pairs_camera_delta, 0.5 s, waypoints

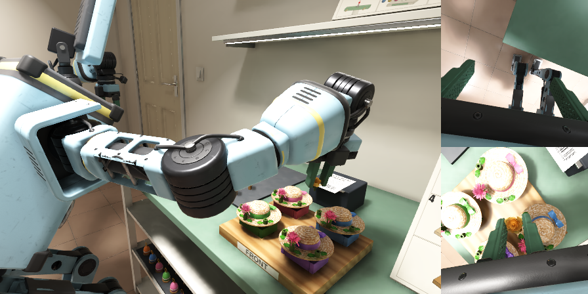R 220 77 599, -5 83 56, 98 -6 19, 23. L -453 -137 1082, 0 95 31, 73 21 -65, 110. Base. Camera 407, 0 -95 -31

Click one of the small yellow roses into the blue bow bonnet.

R: position x=+59 y=+39 z=-63 rotation rx=-0.9 ry=+0.1 rz=-0.3 grip=-23 | L: position x=+0 y=+0 z=+0 | base forward=+0 left=+0 turn_left=+0.0
